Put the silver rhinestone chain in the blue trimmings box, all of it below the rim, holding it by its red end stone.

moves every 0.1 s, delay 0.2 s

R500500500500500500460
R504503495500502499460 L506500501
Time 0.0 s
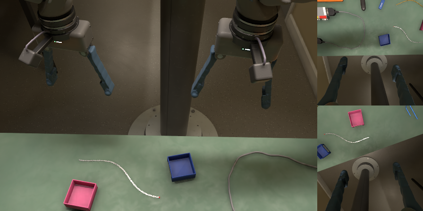C552 R457622358500600500402500521124e391558410 L538611340500600500402500521124e620552356

R510507487499505498460 L515500504
R519514475499511496500 L529500507
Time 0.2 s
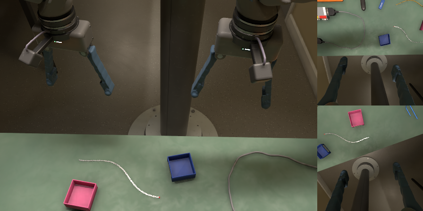C552 R457622358500600500402500521124e391558409 L538611340500600500402500521124e620552356

R529520463498515494460 L543500511
R535525454497519493460 L553500513
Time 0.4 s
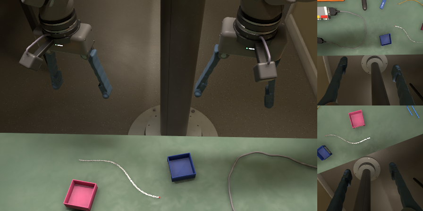C552 R460624354502600500403502526084e393560407 L542611341500600500402500521124e623553358

R539527450496521492460 L558500514
R539528448495522492474 L553500513
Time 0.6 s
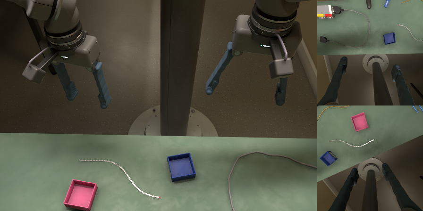C552 R465628347505600498407506535044e398564402 L550611343500600500402500521124e631553363

R539529448495522492500 L544500511
R539530448494522492500e536535478 L531501508
